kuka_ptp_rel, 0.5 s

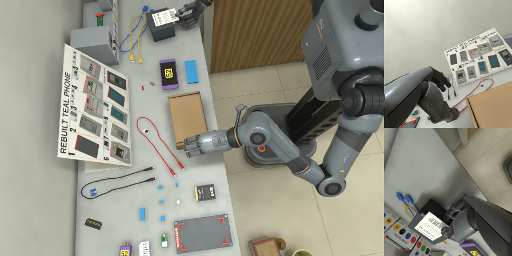R joints 58 99 -87 101 -67 10 -17, 619 -378 925, 96 26 -7, -7 -2 -100, 12, tips 16 33 124, 25 62 124, 6 61 125, -14 61 121. L joints 6 44 -8 133 11 -70 56, 575 269 1004, 47 -14 -87, -87 -26 -42, 52, tips 17 -12 123, 27 -81 125, 6 -81 124, -16 -81 121. Torso joints 604. Base. Camera 574 501 1792, 2 -34 -94, -100 6 -4

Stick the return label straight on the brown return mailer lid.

R: PTP_REL {A1 3.00, A2 -0.69, A3 -3.29, A4 -0.70, A5 1.23, A6 -0.36, A7 -0.87}
R: GRIP(0.0)
R: SET_thumb({thumb_x 0.1, thumb_y 8.1, thumb_z 0.1})
R: SET_index({index_x -0.6, index_y -7.4, index_z 0.1})
R: SET_middle({middle_x 0.0, middle_y -8.4, middle_z 0.2})
R: SET_ring({ring_x 0.8, ring_y -8.4, ring_z 0.1})
L: GRIP(52.0)
